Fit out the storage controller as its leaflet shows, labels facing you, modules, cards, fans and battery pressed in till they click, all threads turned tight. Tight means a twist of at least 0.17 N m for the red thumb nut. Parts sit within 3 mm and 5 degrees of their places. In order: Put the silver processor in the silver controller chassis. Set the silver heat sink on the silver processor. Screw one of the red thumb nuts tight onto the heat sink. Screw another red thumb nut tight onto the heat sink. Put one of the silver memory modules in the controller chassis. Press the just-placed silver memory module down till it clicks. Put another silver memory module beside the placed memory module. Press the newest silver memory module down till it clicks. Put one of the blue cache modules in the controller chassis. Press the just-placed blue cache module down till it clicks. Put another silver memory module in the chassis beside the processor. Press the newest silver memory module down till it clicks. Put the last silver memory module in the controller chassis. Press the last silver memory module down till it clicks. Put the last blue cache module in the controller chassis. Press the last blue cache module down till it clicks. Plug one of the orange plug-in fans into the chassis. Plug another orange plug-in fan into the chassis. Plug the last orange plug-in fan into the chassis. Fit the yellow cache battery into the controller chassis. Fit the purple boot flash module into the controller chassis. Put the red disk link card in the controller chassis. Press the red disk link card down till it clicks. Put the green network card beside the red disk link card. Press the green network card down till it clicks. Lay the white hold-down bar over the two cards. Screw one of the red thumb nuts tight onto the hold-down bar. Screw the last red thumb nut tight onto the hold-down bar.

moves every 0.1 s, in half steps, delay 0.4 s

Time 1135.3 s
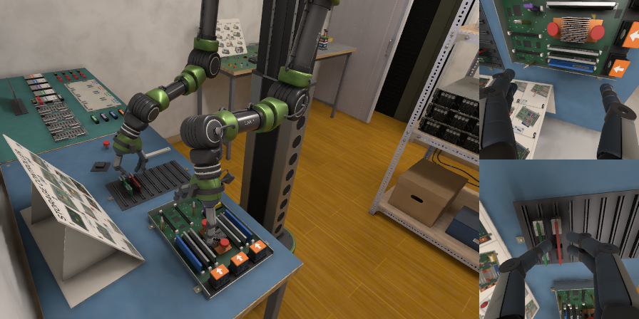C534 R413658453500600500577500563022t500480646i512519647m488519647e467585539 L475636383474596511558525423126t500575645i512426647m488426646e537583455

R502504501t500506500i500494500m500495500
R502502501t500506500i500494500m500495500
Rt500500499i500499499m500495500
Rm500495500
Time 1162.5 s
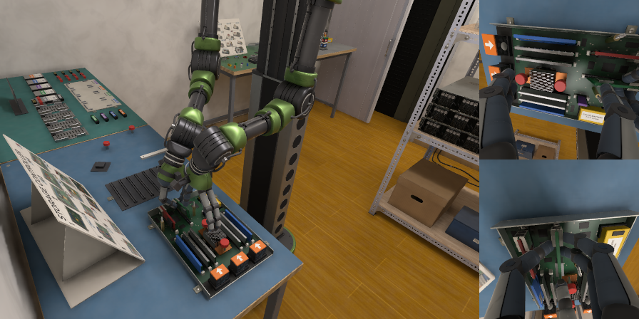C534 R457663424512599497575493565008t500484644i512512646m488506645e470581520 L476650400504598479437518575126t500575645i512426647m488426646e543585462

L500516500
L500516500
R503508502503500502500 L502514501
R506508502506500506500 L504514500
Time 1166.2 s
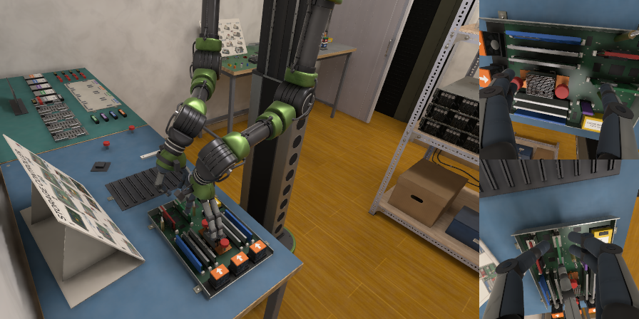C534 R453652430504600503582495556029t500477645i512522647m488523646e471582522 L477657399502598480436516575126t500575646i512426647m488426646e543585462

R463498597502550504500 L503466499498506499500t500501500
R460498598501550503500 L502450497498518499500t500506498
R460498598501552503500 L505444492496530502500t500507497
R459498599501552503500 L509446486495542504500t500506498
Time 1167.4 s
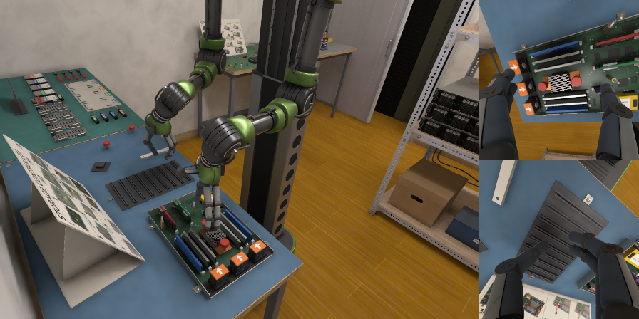C534 R433649475502600501597498475030t500476645i512523647m488523646e474586552 L480641395492596472468524592126t500575646i512426647m488426646e544585462

R461506596501550503500 L545474495478546498500
R464516595502550501500 L547474497476546497500
R470532578499546502500 L549474498475544494500
R479552555499536502500 L549474500475544494500
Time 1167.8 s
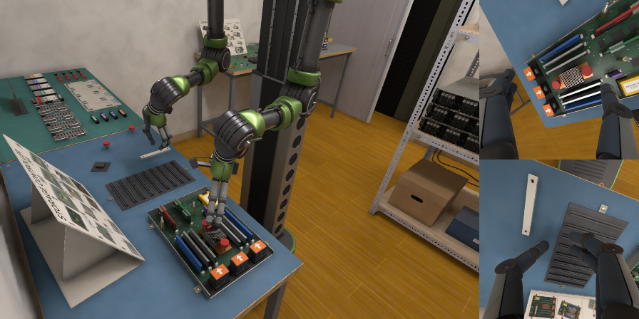C534 R426649490501600500586499449030t500476645i512523647m488523646e477585558 L486636393482592466493533594126t500575646i512426647m488426646e547586465

R490554531501524503500 L551474501475544491500
R496538514 L553474503474544488500
L545478504479536489500
R501506503500502500500 L530484505
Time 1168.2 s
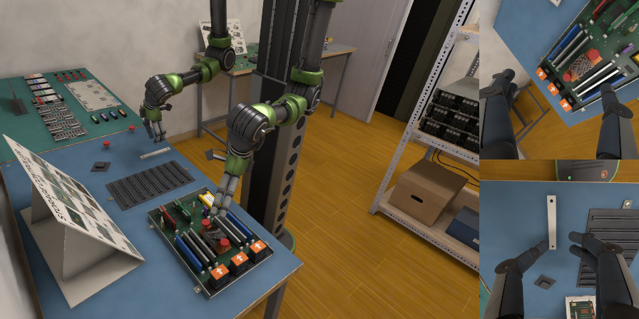C534 R420652504501600500569499428030t500476645i512523647m488523646e481585561 L493632392475588460518545588126t500575646i512426647m488426646e551586470

L514492504493510496500
hold
hold
L502500501
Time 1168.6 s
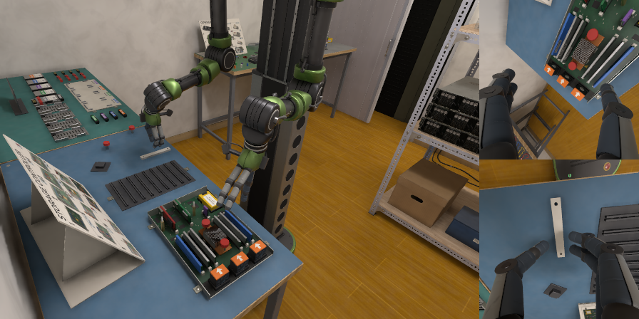C534 R419658507500600500563500423030t500476645i512523647m488523646e482585560 L501628393470584455539554575126t500575646i512426647m488426646e555586477

R502498501 L506498502500502500500
L520490506494514494500
L539482510489528488500
L551476513486538482500
L558472513485542479500
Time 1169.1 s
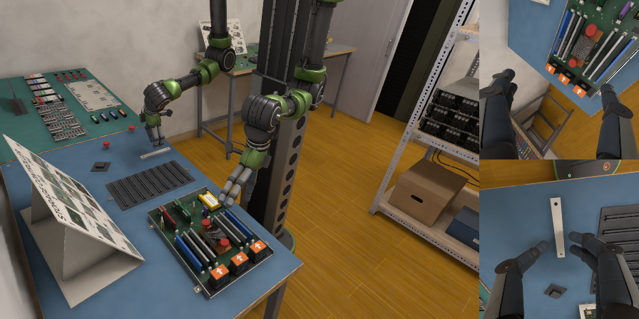C534 R419659507500600500563500422030t500476645i512523647m488523646e482585560 L502627393469584455542555573126t500575646i512426647m488426646e555586478

L560472514486544477500
L560472514489544476500
L559472516490544475500
L557472515493544474500
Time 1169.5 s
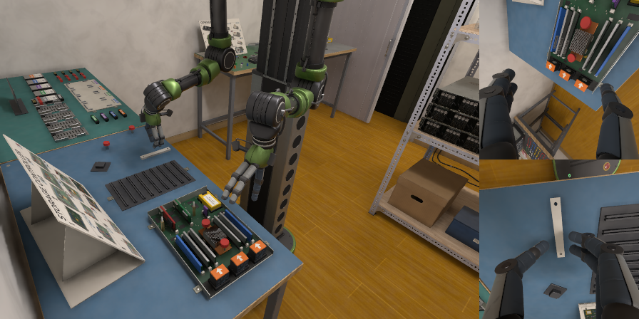C534 R419658507500600500563500422030t500476645i512523647m488523646e482585560 L506625394468583455553555564126t500575646i512426647m488426646e557585481

L556472516497544475500
L554472515502544475500
L555472514504544474500
L554472512506546475500
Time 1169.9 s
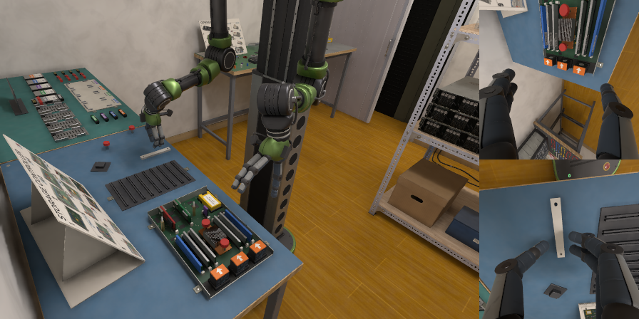C534 R419658507500600500563500422030t500476645i512523647m488523646e482585560 L516621396468584457573551545126t500575646i512426647m488426646e559584487

L555470511505546477500
L553472510506546480500
L553470510506548483500
L551472509508548484500
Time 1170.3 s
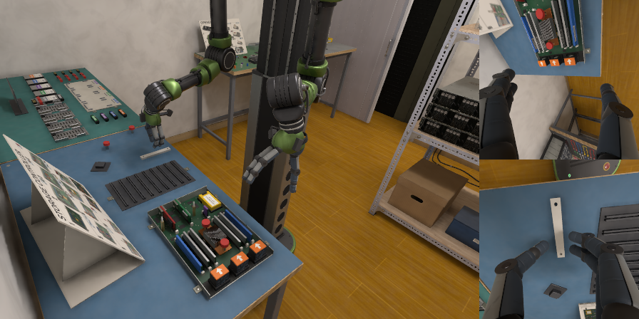C534 R419658507500600500563500422030t500476645i512523647m488523646e482585560 L524617398470589465588540524126t500575646i512426647m488426646e559584490

L551470506509550486500
L549472505509550489500
L550470503510550492500
L552472504510550495500
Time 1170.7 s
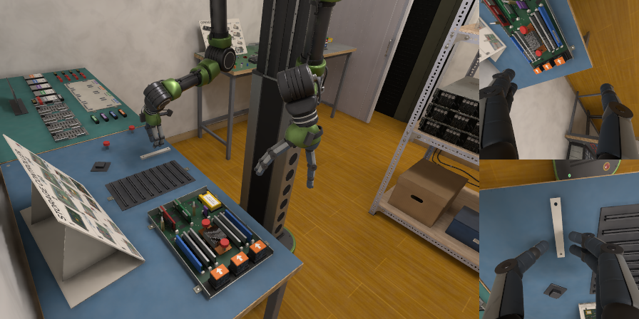C534 R419658507500600500563500422030t500476645i512523647m488523646e482585560 L533612400472593475596529501126t500575646i512426647m488426646e558584491

L553470503508550498500
L553470503507552500500
L551470501503552502500
L551472501500552504500
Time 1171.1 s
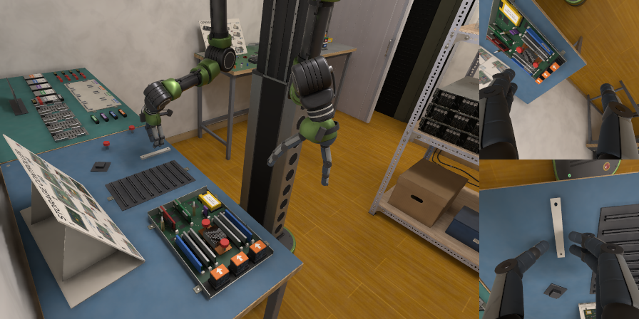C534 R419658507500600500563500422030t500476645i512523647m488523646e482585560 L541608401473596488594524476126t500575646i512426647m488426646e555584490

L551472501494550506500
L550472503491548506500
L536480504492534505500
L521488504
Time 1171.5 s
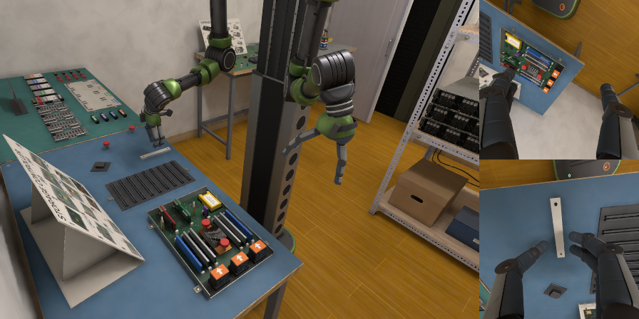C534 R419658507500600500563500422030t500476645i512523647m488523646e482585560 L549603402471596500584525451126t500575646i512426647m488426646e551585487

hold
hold
hold
hold
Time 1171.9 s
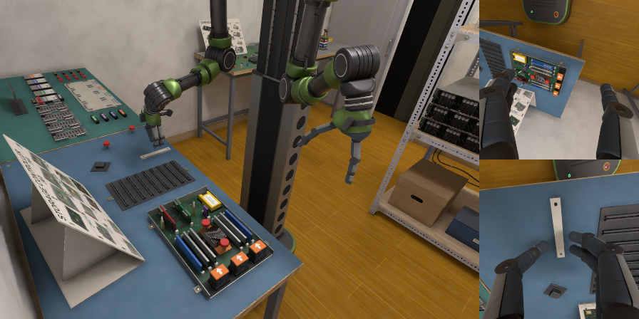C534 R419658507500600500563500422030t500476645i512523647m488523646e482585560 L556599402469595505567526431126t500575646i512426647m488426646e549585485

R501514503
R501530503
R499556502
R499570502t500504500i500496500m500496500
R499560502t500505500i500495500
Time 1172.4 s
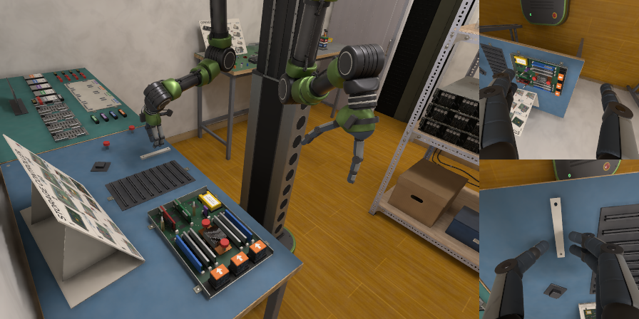C534 R419658507500600500563500422030t500476645i512523647m488523646e482585560 L557598402469595505565525428126t500575646i512426647m488426646e548585484

R501536503i500495500m500496500
R501516503t500505500i500495500m500495500
R502508501t500505500i500495500 L502498501
Ri500495500m500495500
